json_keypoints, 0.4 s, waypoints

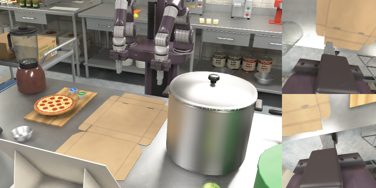R 425 -96 999, 4 -1 -100, -2 -100 1, 0. L 510 170 1008, 5 0 -100, -2 -100 0, 0. Base. Camera 1943 566 1681, -84 -29 -45, -33 94 1
{"right": {"points": [420.1, -95.5, 1118.6, 425.2, -86.4, 998.6, 424.7, -106.4, 998.8]}, "left": {"points": [504.1, 170.4, 1127.4, 509.7, 160.1, 1007.5, 510.1, 180.1, 1007.5]}, "base": [0.0, 0.0, 0.000]}

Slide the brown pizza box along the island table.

{"right": {"points": [530.3, -49.2, 1062.1, 543.8, -39.6, 942.8, 542.9, -59.9, 942.8]}, "left": {"points": [537.9, 170.7, 1059.4, 551.6, 160.5, 940.2, 552.4, 180.4, 940.3]}, "base": [0.0, -0.2, 0.000]}
